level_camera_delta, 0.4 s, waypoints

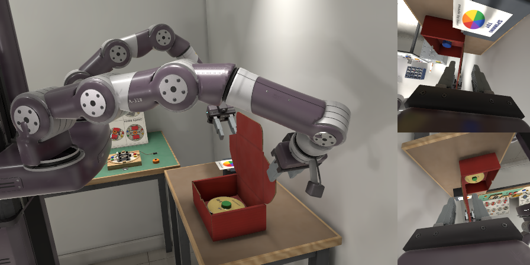R 173 328 687, -19 71 67, -97 -2 -25, 40. L 80 350 1067, 20 61 -77, 97 -1 25, 40. Base. Camera 543, -2 30 95, 100 7 0

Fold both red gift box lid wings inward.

R501501500500500500500 L502502498501499499500 B500500500
